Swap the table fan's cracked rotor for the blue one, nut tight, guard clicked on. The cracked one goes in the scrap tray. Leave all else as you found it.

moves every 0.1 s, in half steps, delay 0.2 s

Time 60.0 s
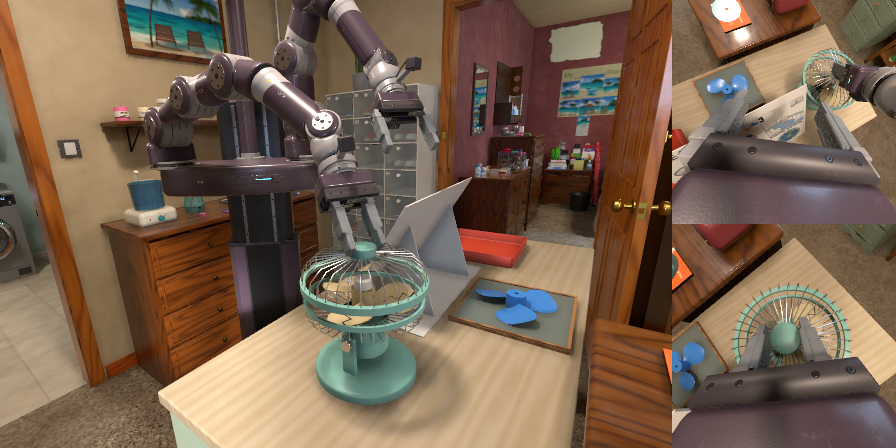C515 R504540376525577441408500461042e440465448 L534508427519577438404500471094e483413491

R497470501
R497482503
hold
hold
R499498502
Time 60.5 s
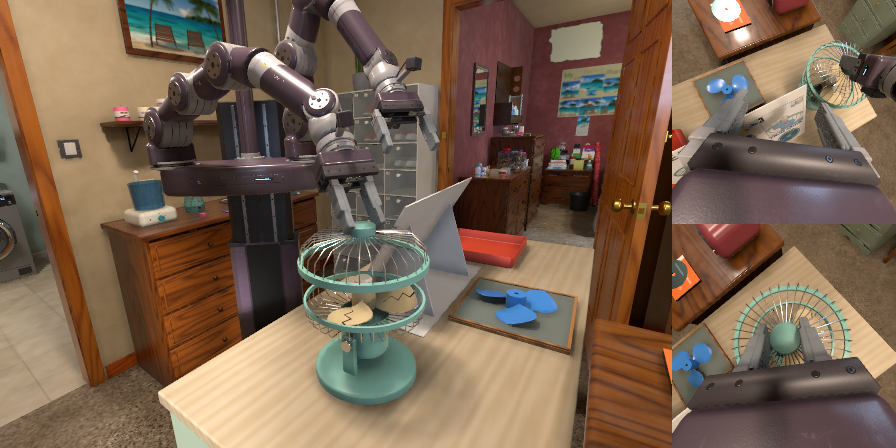C515 R504533376525577441408500461042e439461448 L534508427519577438404500471094e483413491

hold
R492496503 L497498501500502500462
R469492507498504499500 L490502494503514499500
R442488509500506500500 L482508484508528497500
R415488514502508501500 L480510481510536496500
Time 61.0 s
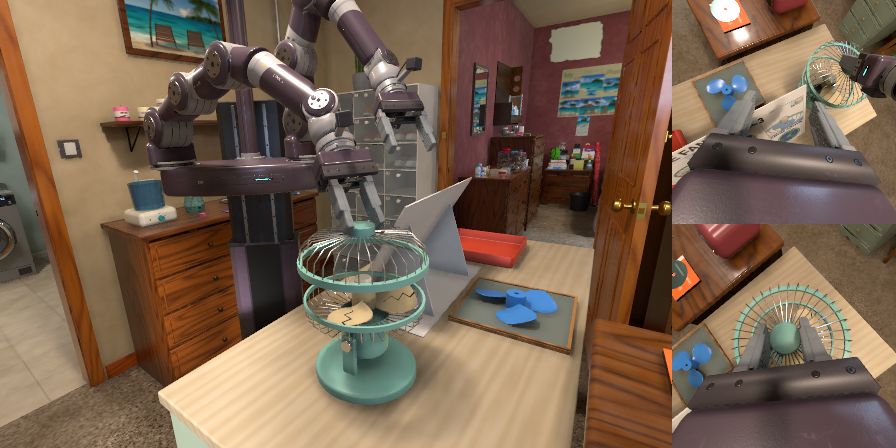C515 R502533376524576440407500462042e438458449 L534508426516577438403500475056e484413490

R399488516502512501500 L480512481510536496500
R390490517499514502500 L480512481510536497500
R388492518499514502500 L480512481510536496500
R385494519502516501500 L478516479512536496500
R383496518502518501500 L477516476512534496500
